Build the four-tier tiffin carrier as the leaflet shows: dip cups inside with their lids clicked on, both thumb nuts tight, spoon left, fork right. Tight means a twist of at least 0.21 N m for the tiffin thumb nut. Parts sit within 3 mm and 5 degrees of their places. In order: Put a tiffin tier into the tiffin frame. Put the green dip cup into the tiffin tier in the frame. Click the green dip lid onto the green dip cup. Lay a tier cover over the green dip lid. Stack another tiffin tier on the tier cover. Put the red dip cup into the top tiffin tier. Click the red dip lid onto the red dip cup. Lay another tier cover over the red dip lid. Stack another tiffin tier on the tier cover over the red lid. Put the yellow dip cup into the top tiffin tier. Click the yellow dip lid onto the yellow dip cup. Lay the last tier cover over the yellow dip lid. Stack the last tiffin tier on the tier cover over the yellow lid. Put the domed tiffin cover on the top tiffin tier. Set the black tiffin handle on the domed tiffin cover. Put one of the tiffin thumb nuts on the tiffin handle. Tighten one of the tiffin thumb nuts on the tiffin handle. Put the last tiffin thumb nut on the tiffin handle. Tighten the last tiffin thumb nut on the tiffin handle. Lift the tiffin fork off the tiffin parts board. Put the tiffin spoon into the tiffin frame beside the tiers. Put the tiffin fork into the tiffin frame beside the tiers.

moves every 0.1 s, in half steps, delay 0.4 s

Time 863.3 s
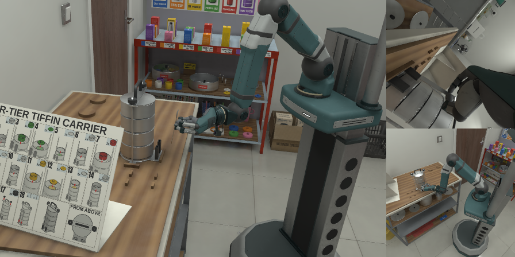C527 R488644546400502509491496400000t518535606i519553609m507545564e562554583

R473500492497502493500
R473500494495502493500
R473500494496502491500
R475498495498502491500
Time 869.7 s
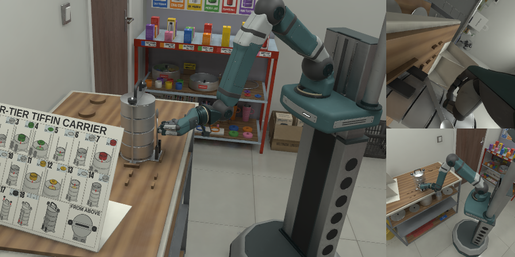C527 R475647544402515512486492401000t518538605i519550607m507545564e560556584

Ri500499499m500500502
R502500500m500499503
R516496499500498500500
R533494497500496500500
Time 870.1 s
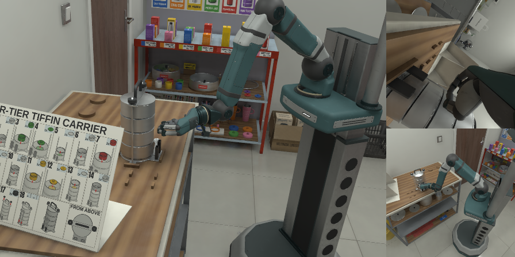C527 R475647544402515512486492401000t518539605i520550607m507545564e560556584

R544494497500496500500
R545496499497496497500
R539500510488500487500
R530502523479504475500m500500501
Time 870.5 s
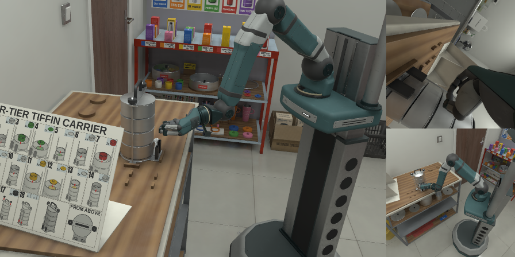C527 R478647544402515511488492401000t518538605i520550607m507544567e561555584

R516506538468512460500
R506508550457520452500
R498510559454526449500
R493512560454530449500
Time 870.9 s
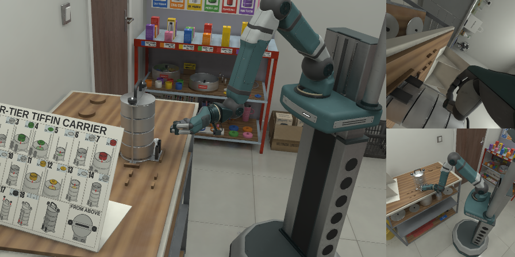C527 R487647546404525509487486402000t518538605i520550607m507543568e565551585

R490514563453534451500
R490514567453538453500
R487516569452540455500
R487518571454542457500
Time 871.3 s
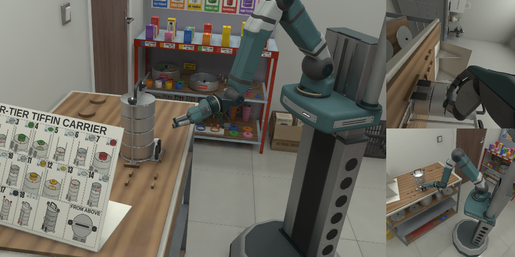C527 R488650555417555511466467412000t518538605i520550607m507543568e567546591

R485518570453544461500
R485518570456544466500
R487516561465538474500
R490514547473530482500
